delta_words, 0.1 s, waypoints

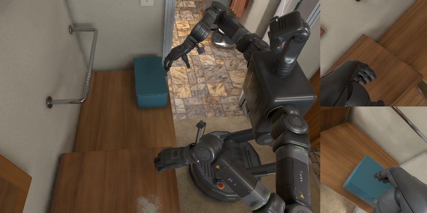R 118 759 827, 8 100 1, -99 8 -12, 96, tips 15 -12 123, 21 105 125, 4 106 126, -12 107 122, -27 102 104. L 66 783 314, 0 100 0, 99 0 -13, 50, tips 15 -14 124, 21 -79 125, 4 -80 125, -13 -80 121, -27 -81 110. Base. Camera 1021, 3 80 60, 100 -3 0

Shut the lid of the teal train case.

done
